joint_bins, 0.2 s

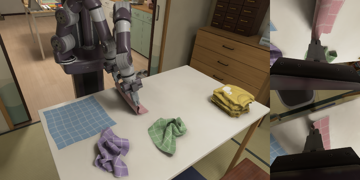R joints -37 21 7 132 33 16 10, 290 27 860, 0 19 -98, 8 98 19, 2. L joints -28 40 14 81 -27 37 43, 539 6 859, 29 16 -94, 7 98 18, 2. Torso joints 627. Base. Camera 1132 -415 1420, -68 47 -56, 55 84 4

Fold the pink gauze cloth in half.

141 111 166 119 191 122 52 0 118 139 128 117 117 136 143 0 128 128 128 128
